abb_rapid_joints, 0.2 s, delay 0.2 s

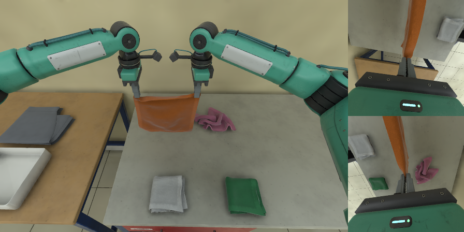R joints 88 26 -77 90 88 -102 -27, 623 -90 1106, 0 0 -100, 100 1 0, 4. L joints 95 33 -87 93 95 -95 -30, 619 143 1108, -1 0 -100, -100 0 1, 3. Torso joints 691. Base. Head 0 46. Camera 138 0 1483, 69 0 -72, 0 -100 0
T_ROB_R: MoveAbsJ [87.9,25.7,-77.2,89.8,88.0,-101.8,-27.0], vmax, fine, tool0;
T_ROB_R: g_MoveTo 3.9;
T_ROB_L: MoveAbsJ [95.2,33.3,-87.2,93.2,94.9,-95.3,-29.9], vmax, fine, tool0;
T_ROB_L: g_MoveTo 2.6;
Set_torso [690.9];
Set_base [0.0,0.0,0.0];
Set_head [-0.1,45.8];

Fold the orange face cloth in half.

T_ROB_R: MoveAbsJ [86.1,25.8,-78.0,89.5,86.3,-100.2,-27.5], vmax, fine, tool0;
T_ROB_R: g_MoveTo 2.3;
T_ROB_L: MoveAbsJ [93.3,33.2,-87.9,92.7,93.1,-93.7,-30.3], vmax, fine, tool0;
T_ROB_L: g_MoveTo 0.9;
Set_base [0.1,-0.2,0.0];
